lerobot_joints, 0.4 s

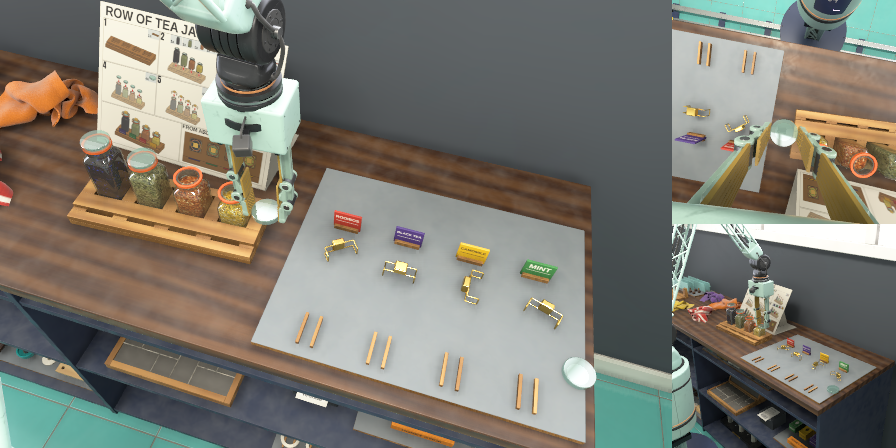R joints 9 18 125 -2 37 -10, 583 -92 968, 0 -2 -100, -5 100 -2, 52. Torso joints 22. Base. Camera 50 -351 1656, 60 15 -78, 29 -96 4
{"j1.pos": 8.6, "j2.pos": 17.9, "j3.pos": 125.2, "j4.pos": -2.3, "j5.pos": 37.0, "j6.pos": -9.5, "grip.pos": 30, "t1.pos": 22.1, "forward.pos": 0.0, "left.pos": 0.0, "turn_left.pos": 0.0}

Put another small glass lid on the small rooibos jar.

{"j1.pos": -0.5, "j2.pos": 17.5, "j3.pos": 122.2, "j4.pos": 0.1, "j5.pos": 40.4, "j6.pos": -2.4, "grip.pos": 27, "t1.pos": 22.1, "forward.pos": 0.0, "left.pos": 0.0, "turn_left.pos": 0.0}
